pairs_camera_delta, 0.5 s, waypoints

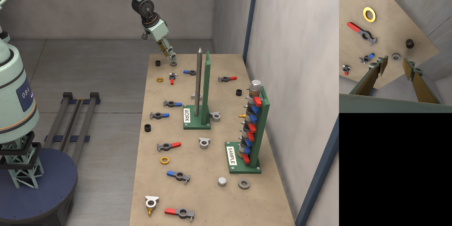R 0 -320 1834, 37 56 74, -52 -53 67, 58. Base. Camera 977, -1 -78 -63

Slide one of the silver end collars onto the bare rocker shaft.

position x=+19 y=+23 z=+37 rotation rx=+0.4 ry=+0.1 rz=-0.2 | base forward=+0 left=+0 turn_left=+0.0
